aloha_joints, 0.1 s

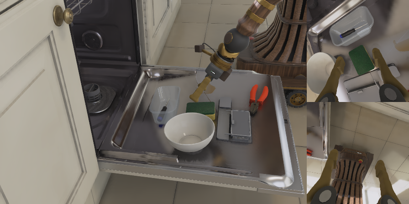R joints 107 7 63 93 106 66 -102, 430 10 328, 0 0 -100, 0 -100 0, 100. L joints 78 71 41 78 46 1 44, 403 569 89, 49 2 -87, -20 -97 -13, 76. Torso joints 20. Camera 337 1472 687, 20 -79 -58, -98 -20 -5
[1.362, 1.244, 0.720, 1.355, 0.804, 0.024, 0.765, 0.76, 1.868, 0.128, 1.105, 1.623, 1.855, 1.144, -1.775, 1.00, 0.020]

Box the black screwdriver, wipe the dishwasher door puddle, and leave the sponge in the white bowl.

[1.215, 1.293, 0.879, 1.363, 0.845, 0.032, 0.824, 0.76, 1.868, 0.127, 1.105, 1.624, 1.854, 1.144, -1.774, 1.00, 0.020]
